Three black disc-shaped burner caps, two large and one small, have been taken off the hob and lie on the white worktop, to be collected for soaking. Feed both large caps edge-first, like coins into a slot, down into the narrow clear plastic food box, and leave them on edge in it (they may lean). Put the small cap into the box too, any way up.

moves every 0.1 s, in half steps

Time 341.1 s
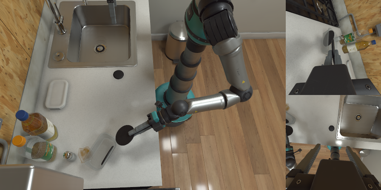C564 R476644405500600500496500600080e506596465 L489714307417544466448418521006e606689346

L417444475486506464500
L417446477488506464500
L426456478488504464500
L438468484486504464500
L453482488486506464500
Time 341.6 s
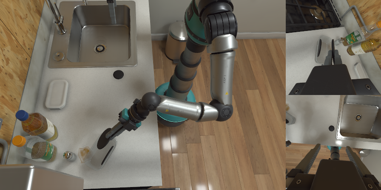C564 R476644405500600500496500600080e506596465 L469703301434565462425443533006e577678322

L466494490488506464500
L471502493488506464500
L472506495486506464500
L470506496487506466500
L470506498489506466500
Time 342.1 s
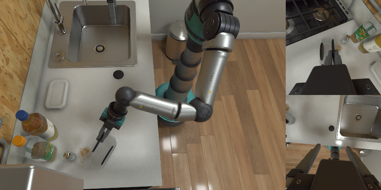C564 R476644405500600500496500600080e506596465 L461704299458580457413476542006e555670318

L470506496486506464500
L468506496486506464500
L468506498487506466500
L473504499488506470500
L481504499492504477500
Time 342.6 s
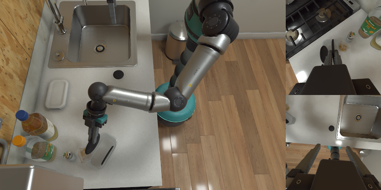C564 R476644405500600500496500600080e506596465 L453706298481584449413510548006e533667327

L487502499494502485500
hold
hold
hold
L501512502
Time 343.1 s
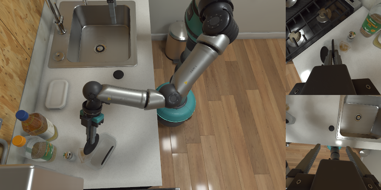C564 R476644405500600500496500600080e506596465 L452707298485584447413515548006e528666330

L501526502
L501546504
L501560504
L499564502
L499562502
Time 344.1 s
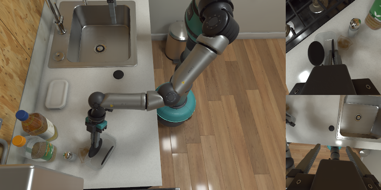C564 R476644406500600500496500600080e506596465 L452728298485584447413515548006e529673335

L501504502
hold
hold
L500504500502500499511
hold
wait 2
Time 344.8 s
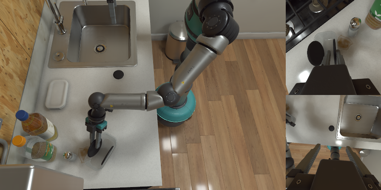C564 R476644405500600500496500600080e506596465 L452729298485584448413515548017e528673335

L501494504
L503484510
L507468519
L511450532
L513446548504502501483e512492482
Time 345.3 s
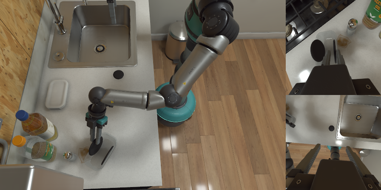C564 R476644405500600500496500600080e506596465 L454722303485584448413514548017e530673333

L513454563509504504500
L514470577517506508500
L515488593523508510500
L517498601528510513500
L516502606531512515500
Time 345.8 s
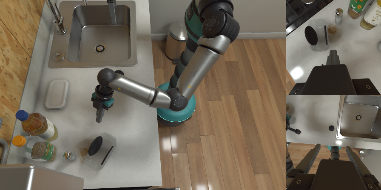C564 R476644405500600500496500600080e506596465 L457715325474590464416498555000e536676330

L516504606531512515500
L514506608533512514500
L514510606533512514500e531526506
L515516604531510515500
L516522599531512516500
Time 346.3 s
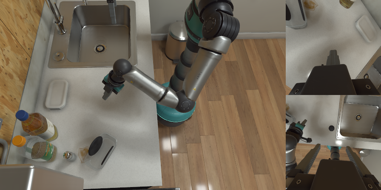C564 R476644405500600500496500600080e506596465 L462717353459591493425471559000e545684332

L516530597533512516500
L516536597533512516500
L514538598533512516500
L513538596531512516500
L515538595531514516500
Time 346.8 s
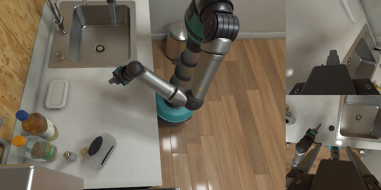C564 R476644405500600500496500600080e506596465 L466726380447581525438443553000e557694339

L517538593531512516500
L515536587531512515500
L511530574524510512500
L508520552517506508500
L505512528510504506500
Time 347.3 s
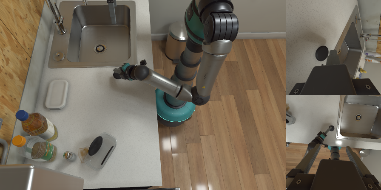C564 R476644406500600500496500600080e506596465 L469734401441565548450424542000e566700347

L503504512
hold
L500500500
hold
L500506500
L501518502
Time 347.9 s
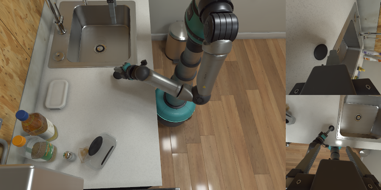C564 R476644405500600500496500600080e506596465 L469735402441564550452423541000e567700348

L502530506
L502538508
L503536505
L504526501500498500500
L518514489501494502500
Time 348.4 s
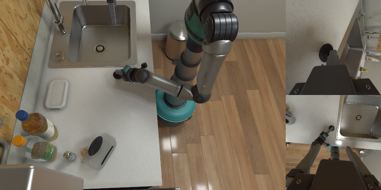C564 R476644405500600500496500600080e506596465 L470743404440563550452422541000e568701350

L541512475501486504500
L564512462504478507500
L580512452505472509500
L587512448503470510500
L589512447503468510500
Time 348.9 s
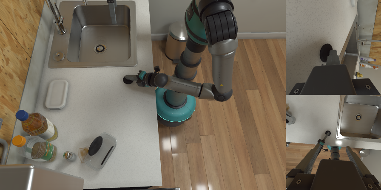C564 R477644405500600500496500600080e506596465 L486742394425554539453416527000e594698352

L589512447503468510500
L589512447505466509500
L590514449505466509500
L590514451503466510500
L579514456502470508500
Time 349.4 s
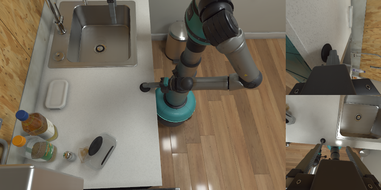C564 R477644406500600500496500600080e506596465 L509742381410541516460409508000e621685362

L560514468503478503500
L538514479502486499500
hold
hold
hold
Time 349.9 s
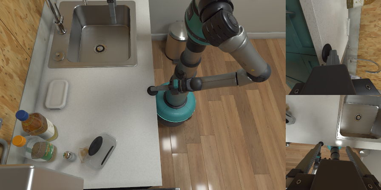C564 R476644406500600500496500600080e506596465 L517742376407536506464407502000e626680365

L508514498
L510512497
L512506499
L510496499
L508482500499500498500
L510468499500500506500
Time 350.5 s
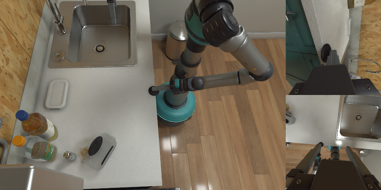C564 R476644405500600500496500600080e506596465 L519740376408538506462407502000e628678366

L529476499500500516500
L549490497502500524500
L557500495502500531500
L555508496502500532528
L537522498502500531500
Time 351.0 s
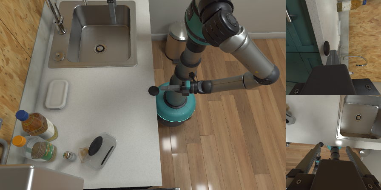C564 R476644405500600500496500600080e506596465 L531738375402516506484401501000e628675358

L516536500503500526500
L502536499501500520500
L496528501502500514500
L498516501
hold
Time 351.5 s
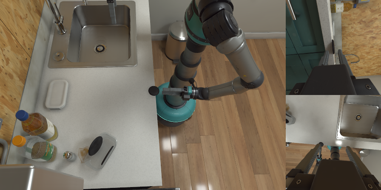C564 R476644405500600500496500600080e506596465 L533746376400500507500400500028e620685360

L500500500
hold
L498500499
L494500500
L486500502
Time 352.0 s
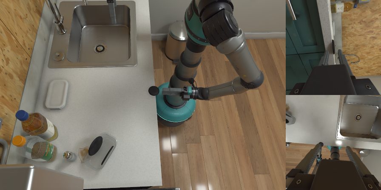C564 R476644405500600500496500600080e506596465 L532746376400500507500400500028e620685360

L474500503
L466498503
L472498503
L480500503
L490500501
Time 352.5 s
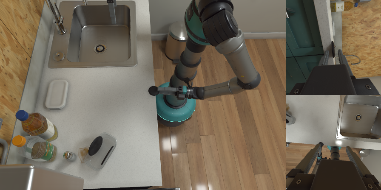C564 R476644405500600500496500600080e506596465 L525745376400500507500400500028e617688361

hold
hold
L502500499500500500472
hold
hold
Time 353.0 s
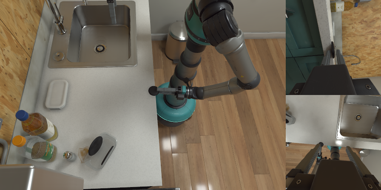C564 R476644405500600500496500600080e506596465 L525745376400500506500400500014e617688361

hold
hold
hold
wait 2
L498492499
L495484495497500497500e514488498
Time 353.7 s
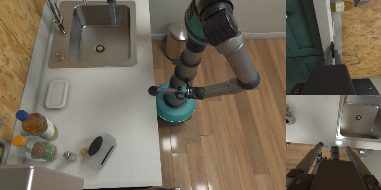C564 R476644405500600500496500600080e506596465 L525745376400500506500400500006e618687360

L487474483494502491500e522476488
L477468467492502486500
L461470448490500478500
L452474436486500471500
L447476431483502467500
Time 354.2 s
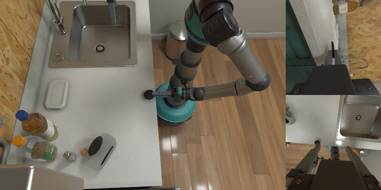C564 R476644405500600500496500600080e506596465 L517738365402518507483402508006e623679354

L447478431483502467500
L447478431483502467500
L447478431483500467500
L447478431483500467500
L447478431483500467500
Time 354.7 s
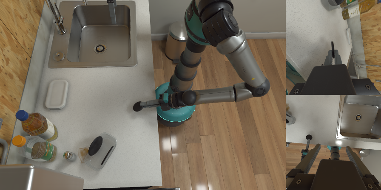C564 R476644406500600500496500600080e506596465 L502732347412548503454414524006e618680347

L446478430483502467500e433508435
L446478430483502467500e418494418
L446474430482500465500
L445466432482500465500
L445462434483500467500
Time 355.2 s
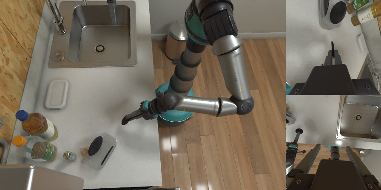C564 R476644405500600500496500600080e506596465 L487724328431572495431437537006e595678326

L446460436483502467500
L451462441486502471500
L457466447487502474500e411428455
L462472452487500476500e422446473
L464470452488500478500e427486497
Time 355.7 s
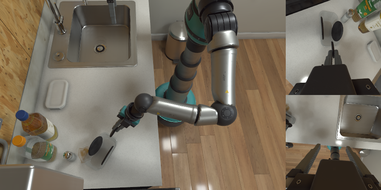C564 R476644405500600500496500600080e506596465 L474715312453587485418463544006e569662312

L463472454489500480500e426522516
L461472455488502478500e417534529
L456470452487502476500e403520532
L456468452487502476500
L465472462489500480500
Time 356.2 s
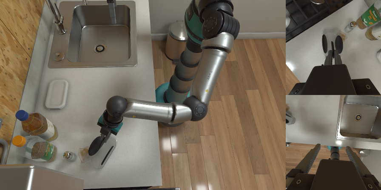C564 R476644405500600500496500600080e506596465 L464708299473593476413487548006e546665318

L477480475493500488500
L489490489
L497496497498500501500
hold
hold
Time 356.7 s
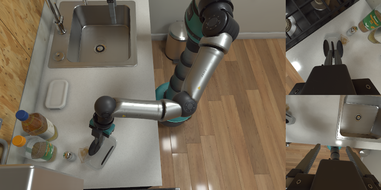C564 R476644405500600500496500600080e506596465 L461705296478594472413494549006e539664321

L498510501
L500526500
L500546500
L500560500
L500568500
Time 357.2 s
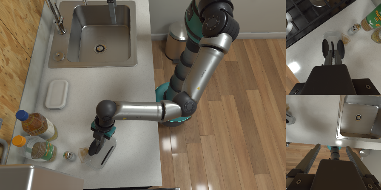C564 R476644405500600500496500600080e506596465 L461714296478594473413494549006e540667322

L502568499
L502564499
L501558502
L498546501
L498534501
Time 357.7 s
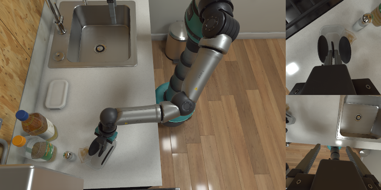C564 R476644405500600500496500600080e506596465 L461731296478594473413494549006e540672325

L500522500
L502512499
L500504500
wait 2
L500500500
hold
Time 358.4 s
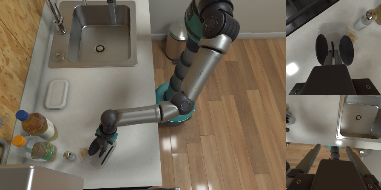C564 R476644405500600500496500600080e506596465 L461734296478594473413493549006e540673326

L500504500
L500508500500500500510
L500506500500500500509
hold
hold
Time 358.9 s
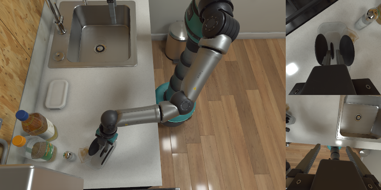C564 R476644405500600500496500600080e506596465 L461735296478594473413493549015e540674326

L501498502
L503486503
L505472505
L509456510
L512446515
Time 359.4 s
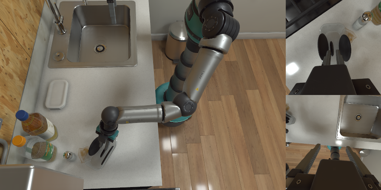C564 R476644405500600500496500600080e506596465 L462728297477593472413493549015e542672324

L518436520
L521434523499500498540
L529434530499500498540
L538440535500500500540e531476475
L543448538500500500540e535476474
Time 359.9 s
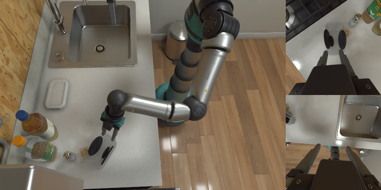C564 R476644405500600500496500600080e506596465 L470711305477593472413494549039e549667319

L545458538502500499540
L535472530502500499537
L522482519
L511492510
hold
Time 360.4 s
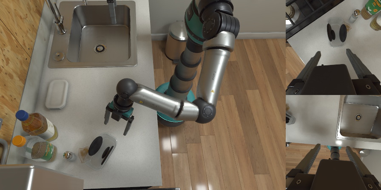C564 R476644405500600500496500600080e506596465 L477705311477593472413493549080e555664315

hold
L500500500
hold
hold
hold
